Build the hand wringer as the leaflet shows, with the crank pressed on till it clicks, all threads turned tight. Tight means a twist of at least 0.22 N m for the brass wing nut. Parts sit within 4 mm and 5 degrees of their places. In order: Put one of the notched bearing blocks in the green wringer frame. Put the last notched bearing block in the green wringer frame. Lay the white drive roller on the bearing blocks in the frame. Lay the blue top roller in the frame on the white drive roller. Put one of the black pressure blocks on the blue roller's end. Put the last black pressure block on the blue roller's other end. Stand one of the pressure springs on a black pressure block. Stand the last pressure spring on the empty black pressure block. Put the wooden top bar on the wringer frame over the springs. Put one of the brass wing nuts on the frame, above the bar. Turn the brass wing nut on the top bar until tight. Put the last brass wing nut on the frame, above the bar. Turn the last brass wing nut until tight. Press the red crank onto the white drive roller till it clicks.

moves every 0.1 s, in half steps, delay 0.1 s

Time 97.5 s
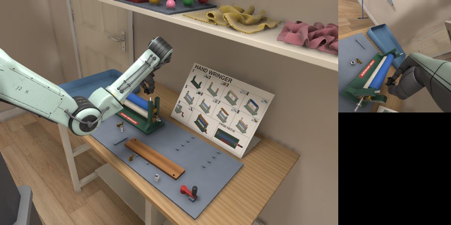C535 R485628479523594524429500570008t519536649i521574650m508554576r486551568e438609396

R526514465
R516512474
R506506489498500499500
hold
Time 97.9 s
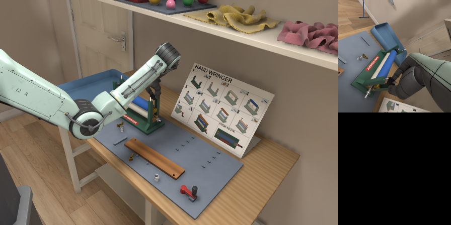C535 R491631472523594523429500571008t519536649i521574650m508554576r486551568e441610392

hold
hold
R496502499501502503500
R496506499500504504500
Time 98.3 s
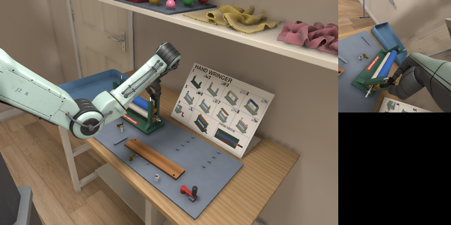C535 R490631472523595523429500571008t519536649i521574650m508554576r486551568e441610392

R498512499500502504500
R498514499
R499518497
R500520500
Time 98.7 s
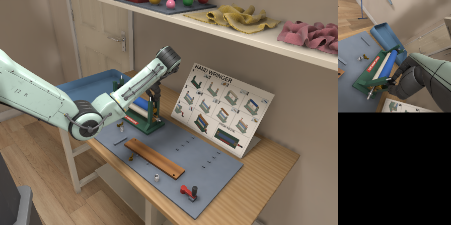C535 R490634472521595523430498572008t519536649i521574650m508554576r486551568e440610392

R500522500
R498524499
R498526499
R500524500
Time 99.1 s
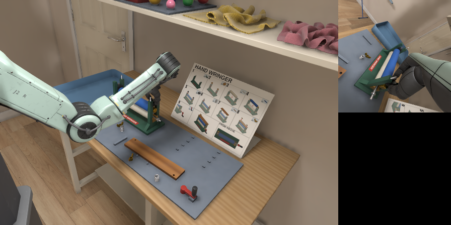C535 R490639472521595523430498572008t519536649i521574650m508554576r486551568e439611391

R500512500
hold
hold
hold
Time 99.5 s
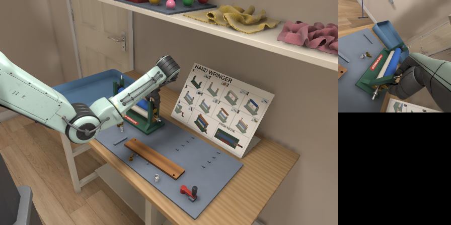C535 R490641472521595523430498572008t519536649i521574650m508554576r486551568e438612390

R500502500t500506498i501494498
Rt499500500i500499500
Rt500499500i500501500
hold
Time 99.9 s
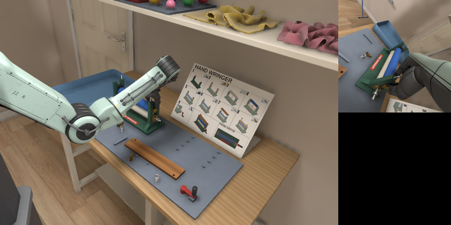C535 R490641472521595523430498572010t519535649i521574650m508554576r486551568e438612390

Rt501500500i500501500
Rt500499500i500502500
Rt500496500i499507500m500500501r500500501
Ri499509500m500500502r500498506
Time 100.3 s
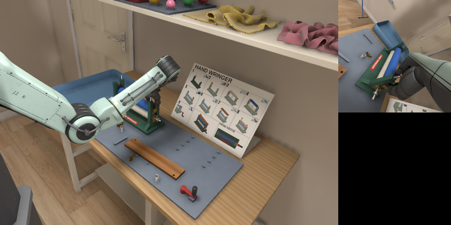C535 R490641472521595523430498572011t519534649i521575650m508554576r486551568e438612390

Ri499510501m500499509r500499506
Ri499507501m500499506r500499507
Ri499505501m500500505r500499506
Ri499504500m500500503r500499505
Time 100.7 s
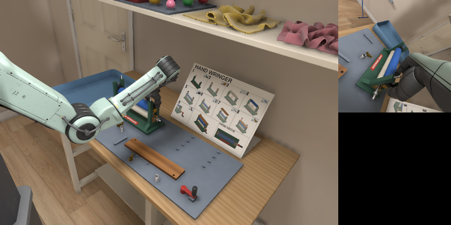C535 R490641472521595523430498572018t519530649i520583650m508552583r486550575e438612390

Rr500499503
Ri500501500m500500503
Rm499500503r500500501
R497486497i500499500
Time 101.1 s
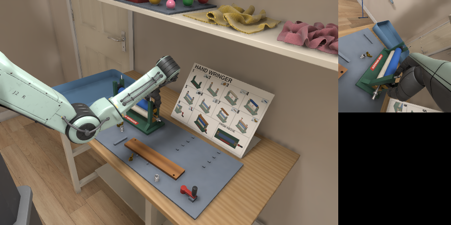C535 R490642472521595523430498572019t519530649i520585650m508552586r486548579e438612390

R494460493m500500503
R490440488i500497500
R483432477502502501500
R473452458504506500500
